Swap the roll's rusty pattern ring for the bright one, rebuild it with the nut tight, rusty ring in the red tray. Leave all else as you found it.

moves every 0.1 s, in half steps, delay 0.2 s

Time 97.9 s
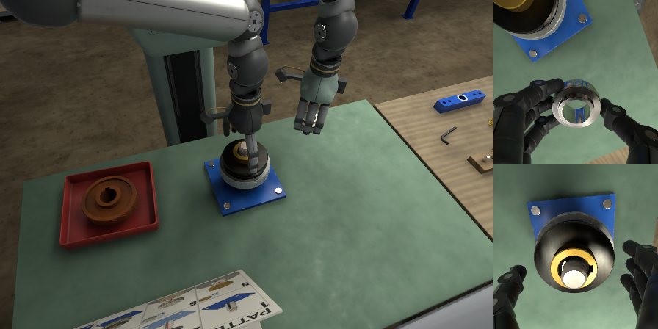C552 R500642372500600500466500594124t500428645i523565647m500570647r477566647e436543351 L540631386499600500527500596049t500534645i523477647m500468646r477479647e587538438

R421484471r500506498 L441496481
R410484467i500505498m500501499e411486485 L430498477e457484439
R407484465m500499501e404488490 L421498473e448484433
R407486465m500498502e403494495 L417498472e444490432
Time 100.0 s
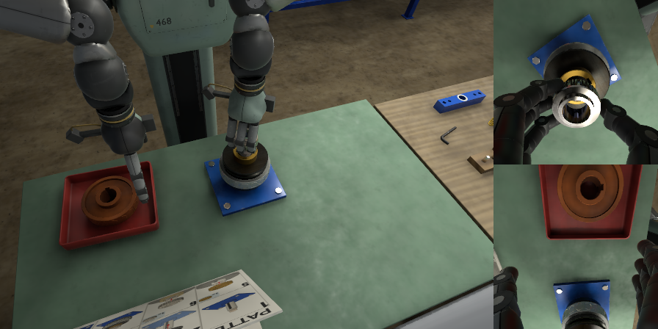C552 R444634350500600500466500594126t500420643i523578644m500578644r477578645e375537353 L502633372499600500527500596049t500534645i523477647m500468646r477479647e562533407

hold
L498508502
L496518503
L499520504
L500518502
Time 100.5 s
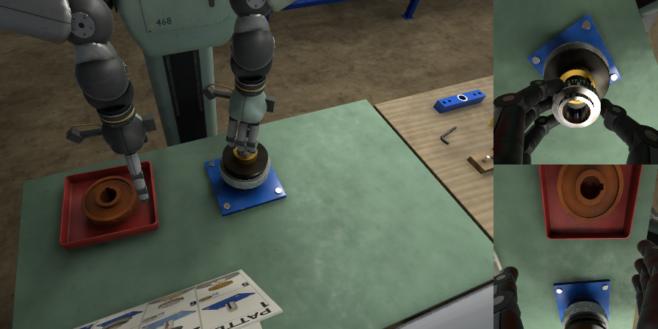C552 R444634350500600500466500594126t500420643i523578644m500578644r477578645e375537353 L502634372499600500527500596049t500534645i523477647m500468646r477479647e562534407

L498514502500504500500
L498510502500512500500
L500504502500540500500
R500498502 L498504502500568500500e492492500
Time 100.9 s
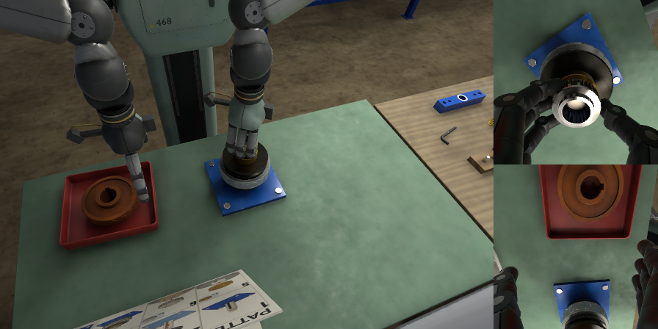C552 R444634350500600500466500594126t500420643i523578644m500578644r477578645e375537353 L502639372499600501528500596049t500534645i523477647m500468646r477479647e562537405

L498504502500590500500
L498502502502604500500e485486499
L498504502502610500500
L499504504502610500500e484484499
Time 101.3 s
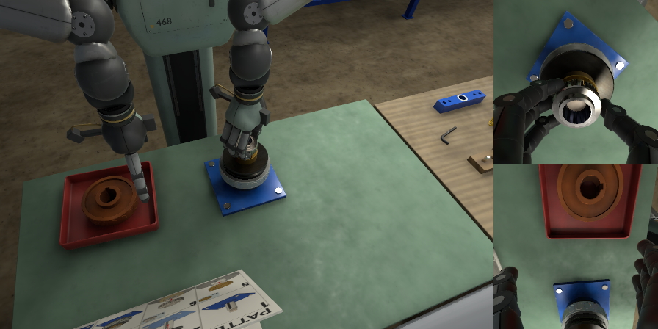C552 R444633350500600500466500594126t500420643i523578644m500578644r477578645e375537353 L501639372499600500568501573049t500534645i523478647m500468646r477479646e560535405

L499504504500610500500
L499504504500610500500e482482500
L499504506502610500500
L499504506502610500500e482484500
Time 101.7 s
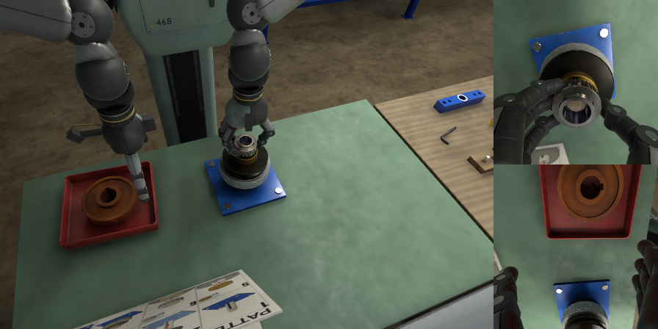C552 R444633350500600500466500594126t500420643i523578644m500578644r477578645e375537353 L501639372500600500600500499049t500534645i523478647m500468646r477479646e558531406

L499504506500610500500
L500502508500610500500e482484503
L500502508500610500500e482482503
L502502508500612500500e484484503
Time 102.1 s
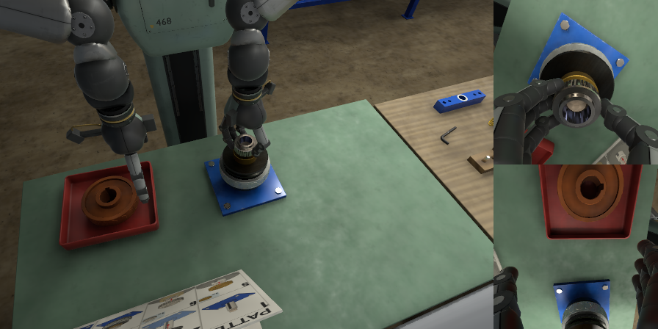C552 R444634350500600500466500594126t500420643i523578644m500578644r477578645e375537353 L501639372500600500567500426049t500534645i523478647m500468646r477479646e555527407

L502502508500610500500e484486503
L502502508502610500500e484486503
L502502508502612500500e484486503
L503502505500610502500e485486505
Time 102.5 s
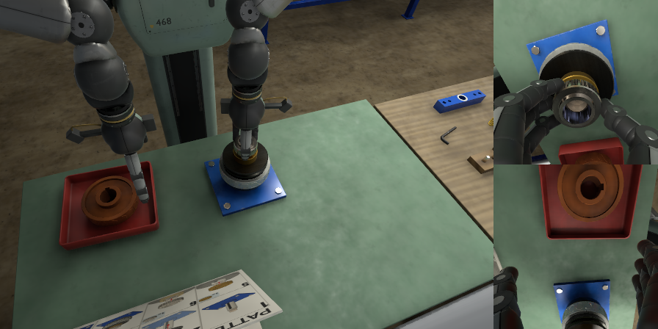C552 R444633350500600500466500594126t500420643i523578644m500578644r477578645e375537353 L501639372501600499491499400049t500535645i523478647m500468646r477480646e552523408

L503502505500610502500
L503502505500610500500
L503502505500610500500
L503502505502610502500e502504498
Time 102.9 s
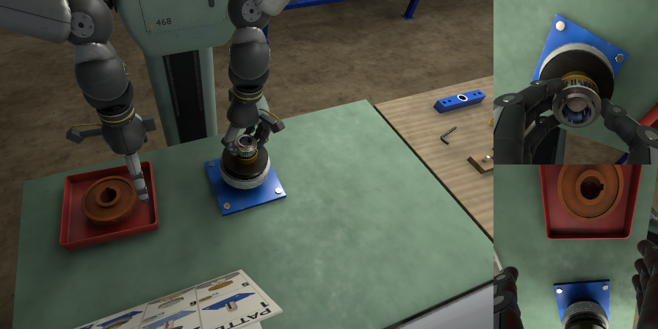C552 R444633350500600500466500594126t500420643i523578644m500578644r477578645e375537353 L501639372500600499420500440049t500535645i523478647m500468646r477480646e548519410

L503502505502610502500
L503502504500610502500e507510496
L503502504500610500500
L503502504500606500500
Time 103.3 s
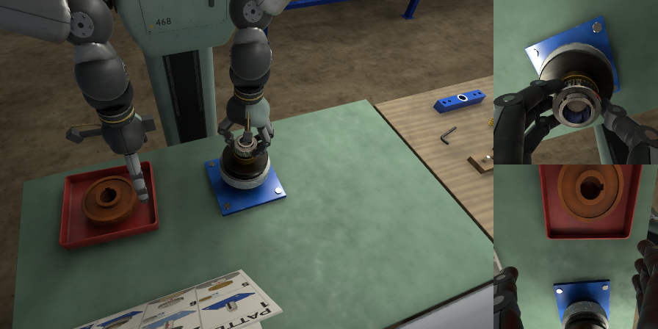C552 R444633350500600500466500594126t500420643i523578644m500578644r477578645e375537353 L502639372500600499402500518049t500535645i523478647m500468646r477480646e548518410

L501502504502594500500
L501502504502572502500
L501502504502540502500
hold
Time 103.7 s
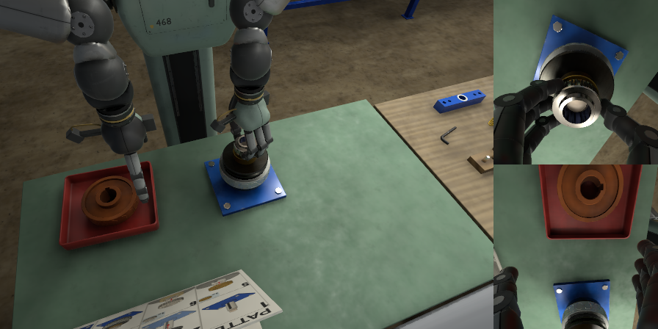C552 R444633350500600500466500594126t500420643i523578644m500578644r477578645e375537353 L502639372500600499442501582049t500534645i523478647m500468646r477480646e546517411

hold
L501504506500496500500t500478494i500515496m500510498r500511496
L501504506500490500500t500492499i500505499m500504500r500504499
L501504506502488500500t500501500i500499500m500499500r500499500
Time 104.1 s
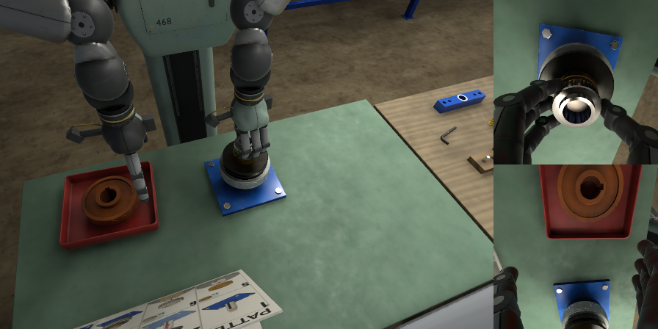C552 R444633350500600500466500594126t500420643i523578644m500578644r477578645e375537353 L502639372499600500457500591049t500535645i523478647m500468646r477480646e546516411

L501504506502484500500
L501504506502476500500t500501500i500499500m500499500r500499500
L501502504500466500500
L501500504500444500500t500503500i500498500m500498500r500498500
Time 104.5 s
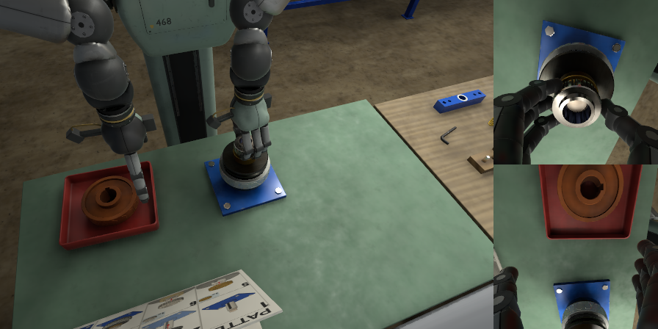C552 R444633350500600500466500594126t500420643i523578644m500578644r477578645e375537353 L502639372500600499450500586053t500536645i523476647m500466646r477478647e546517410

L501500504500424500500t500507500i500492499m500493500r500491500
L501498504500408500500t500511500i500483499m500488500r500482499e513514493
L500498502500398500500t500512500i500477499m500488501r500480500
L500498502500392498500t500507500i500486500m500492501r500486500
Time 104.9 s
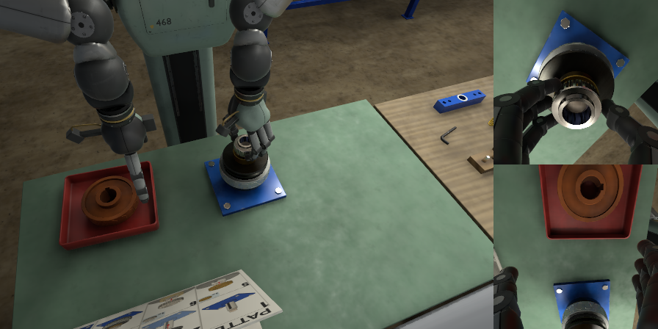C552 R444633350500600500466500594126t500420643i523578644m500578644r477578645e375537353 L502640372500600500419500559057t500539645i523473647m500464646r477475647e549519410

L500498502500392498500t500502500i500494500m500498500e513518493
L500498502498392500500t500499500i500501500m500501500
L498498502498392500500t500498500m500502500
L500498502500392498500t500498500m500502500e508516490
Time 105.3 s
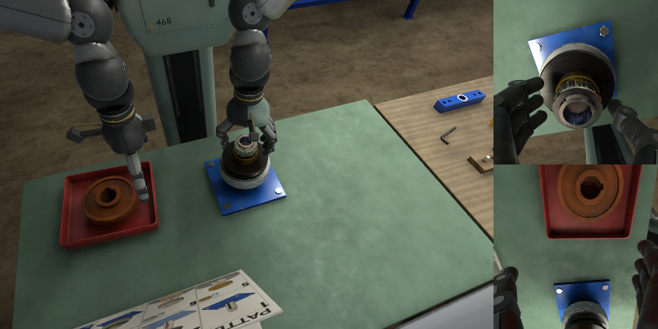C552 R444633350500600500466500594126t500420643i523578644m500578644r477578645e375537353 L502640372500600500402500483078t500548645i523455647m500453647r477457647e552523408

L500500502500392498500t500498500
L498500500500390500500e509516492
L500498500500390500500
L500498502500392498500
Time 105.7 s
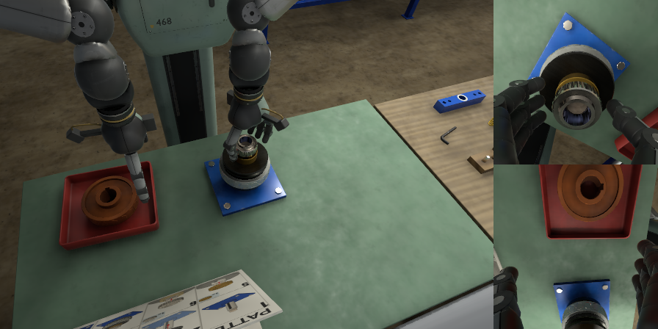C552 R444633350500600500466500594126t500420643i523578644m500578644r477578645e375537353 L502640372501600500446500416074t500547645i523456647m500455647r477456647e555527407

L500498502500392498500
L500498502498392500500e507518495
L500498502498392500500
L499498504500392500500
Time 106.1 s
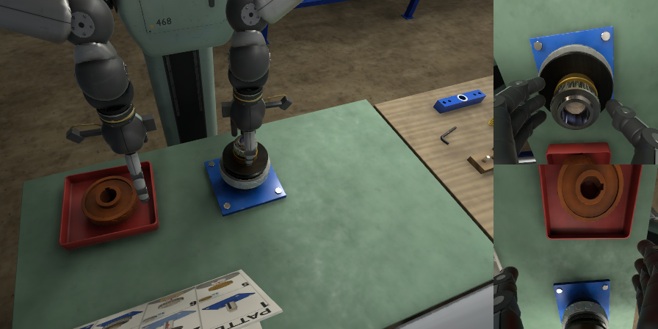C552 R444633350500600500466500594126t500420643i523578644m500578644r477578645e375537353 L502639372501600500525500403073t500546645i523456647m500455647r477456647e557531406

L500498502500390500500e507518495
L500498502500390500500
L500500502500394498500
L498500502500392498500e507518493
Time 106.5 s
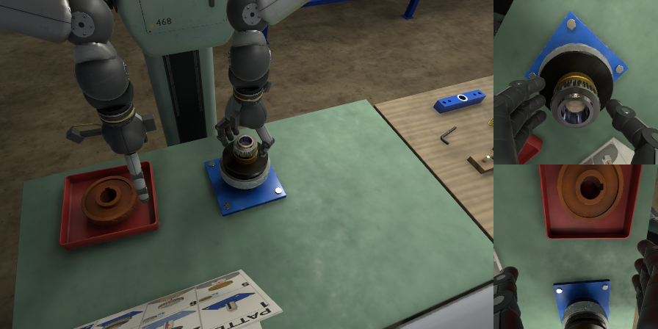C552 R444633350500600500466500594126t500420643i523578644m500578644r477578645e375537353 L501639372500600500589500454073t500546645i523456647m500455647r477456647e560534405

L500498502500390500500
L500496502498392500500
L500498502500392500500e507516496
L500498502500396500500
